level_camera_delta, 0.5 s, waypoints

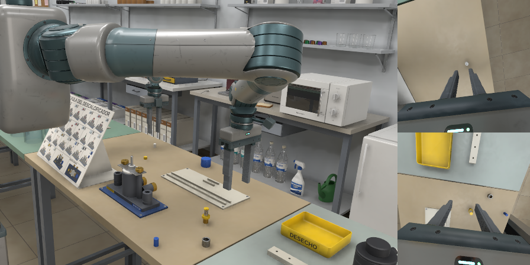R 132 439 1001, 0 100 0, -74 0 -68, 70. L -189 497 1691, 0 100 -1, 80 1 60, 32. Base. Camera 590, 1 28 96, 100 -5 0

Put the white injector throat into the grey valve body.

R500500500500500500500 L504569517501489500500 B500500500
